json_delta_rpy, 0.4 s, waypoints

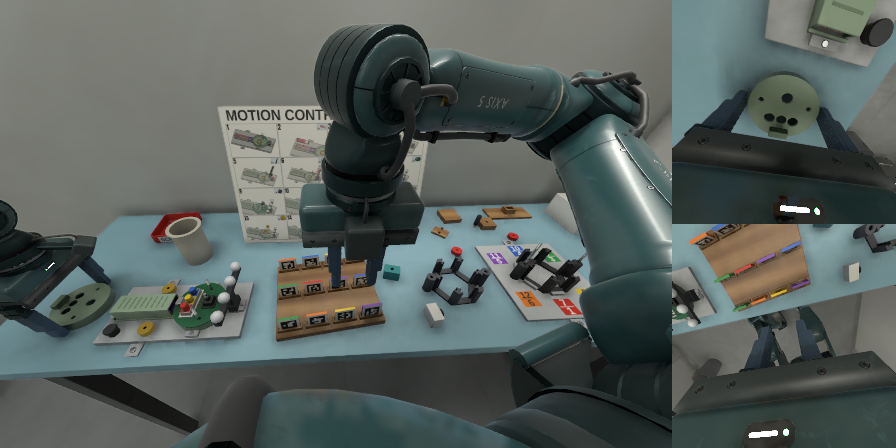R 274 -107 177, 0 0 -100, -28 -96 0, 33. L 490 354 17, 0 0 -100, -96 27 0, 97. Base. Head -19 40. Camera 110 -27 413, 72 -25 -64, -32 -95 0

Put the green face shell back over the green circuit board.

{"right": {"position": {"x": 0.2, "y": 0.0, "z": 0.6}, "rotation": {"roll": -0.3, "pitch": -0.5, "yaw": -0.6}}, "left": {"position": {"x": -0.1, "y": 0.8, "z": -0.3}, "rotation": {"roll": 0.0, "pitch": 0.4, "yaw": 0.0}, "grip": 0.81}, "base": {"forward": -0.1, "left": -0.2, "turn_left": 0.0}, "head": {"pan": 0.5, "tilt": 0.0}}
